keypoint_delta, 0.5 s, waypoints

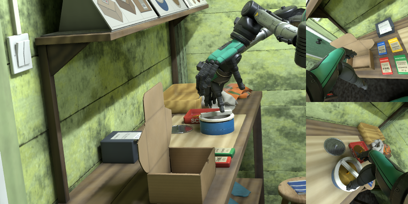R 189 432 1807, 0 100 2, -35 -1 94, 96, tips 16 -10 124, 21 104 125, 4 104 125, -12 105 121, -28 103 103. L 166 284 1394, 0 100 0, 99 0 14, 96, tips 15 12 123, 21 -106 124, 4 -106 125, -13 -107 122, -28 -104 102. Camera 532, -2 21 98, 100 8 0

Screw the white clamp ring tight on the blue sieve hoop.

R503500502568501582422501410t499500500i500500500m500500501r500500500l499499500 L499500499
